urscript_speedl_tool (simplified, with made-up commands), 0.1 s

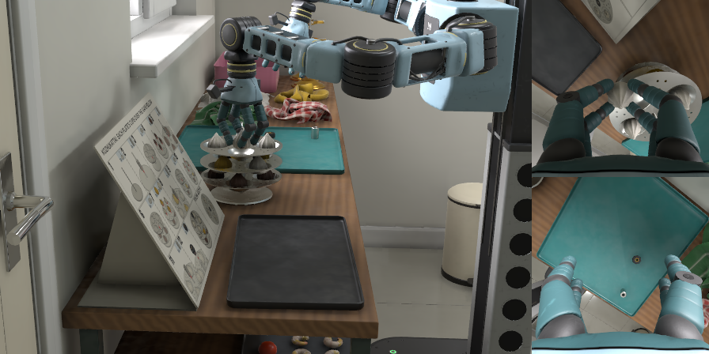R 53 343 2095, -29 94 -18, -53 0 85, 112, tips 18 -66 131, 19 66 131, -19 66 131, -19 -66 131. L -46 407 1561, 0 100 -1, -72 1 70, 17, tips 19 17 130, 19 -17 130, -19 -16 129, -19 16 130. Base. Camera 564, 0 30 95, 100 -1 0

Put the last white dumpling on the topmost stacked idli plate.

right: speedl(in_tool([0.000, 0.000, 0.000, 0.00, 0.00, 0.00]), a=5)
right: rq_move(1)
right: set_thumb([0.000, 0.000, 0.000])
right: set_index([0.000, 0.000, 0.000])
right: set_middle([0.000, 0.000, 0.000])
right: set_ring([0.000, 0.000, 0.000])
left: speedl(in_tool([-0.037, 0.037, 0.017, 0.01, 0.01, -0.11]), a=5)
left: rq_move(250)
left: set_thumb([0.000, 0.000, 0.000])
left: set_index([0.000, 0.000, 0.000])
left: set_middle([0.000, 0.000, 0.000])
left: set_ring([0.000, 0.000, 0.000])
set_base([0.000, 0.000, 0.00])
